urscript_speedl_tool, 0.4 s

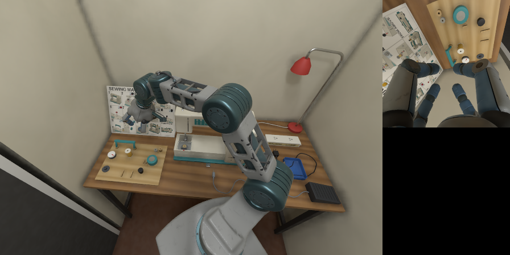R -244 537 529, -38 90 24, -87 -26 -42, 44, tips 0 -31 158, 31 0 158, 0 31 158, -31 0 158. Base. Head -26 47. Camera 1532, 0 74 68, 100 0 0

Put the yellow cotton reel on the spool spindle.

speedl(in_tool([0.024, 0.116, 0.247, 0.33, 0.65, -0.45]), a=5)
rq_move(186)
set_thumb([0.000, 0.000, 0.000])
set_index([0.000, 0.000, 0.000])
set_middle([0.000, 0.000, 0.000])
set_ring([0.000, 0.000, 0.000])
set_base([0.000, 0.000, 0.000])
set_head([0.00, 0.00])
